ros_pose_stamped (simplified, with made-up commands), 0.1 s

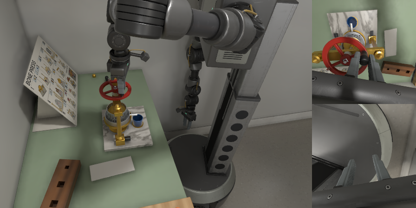R 82 -174 397, 3 24 -97, 47 -86 -19, 40. L 447 263 1038, 0 0 -100, 5 100 0, 19. Base. Camera 326 942 1572, -1 -75 -66, -100 -4 6
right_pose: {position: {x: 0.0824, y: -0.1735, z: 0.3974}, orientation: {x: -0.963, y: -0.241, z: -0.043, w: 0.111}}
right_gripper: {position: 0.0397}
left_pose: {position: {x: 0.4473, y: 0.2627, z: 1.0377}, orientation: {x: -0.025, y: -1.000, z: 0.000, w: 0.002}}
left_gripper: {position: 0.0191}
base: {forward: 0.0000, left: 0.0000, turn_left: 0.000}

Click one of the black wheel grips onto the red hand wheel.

left_pose: {position: {x: 0.4471, y: 0.2627, z: 1.0352}, orientation: {x: -0.025, y: -1.000, z: 0.000, w: 0.002}}
left_gripper: {position: 0.0000}
